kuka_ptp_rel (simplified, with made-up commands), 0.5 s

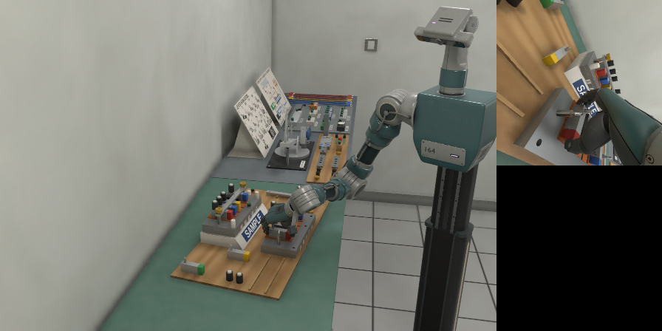R joints -4 26 1 110 -21 -113 50, 335 -414 67, -45 -18 -88, 37 -93 0, 71, tips 15 5 124, 24 90 125, 7 90 125, -10 43 56, -22 42 51. Torso joints 842. Base. Camera 1581 572 959, -69 -62 -38, -67 74 -1

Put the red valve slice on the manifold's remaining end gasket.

PTP_REL {A1 -0.12, A2 -0.07, A3 -0.02, A4 -0.08, A5 -0.03, A6 0.15, A7 0.12}
GRIP(82.6)
SET_thumb({thumb_x -1.8, thumb_y -28.4, thumb_z 1.0})
SET_index({index_x 0.6, index_y 15.0, index_z -0.1})
SET_middle({middle_x 0.7, middle_y 16.1, middle_z 1.2})
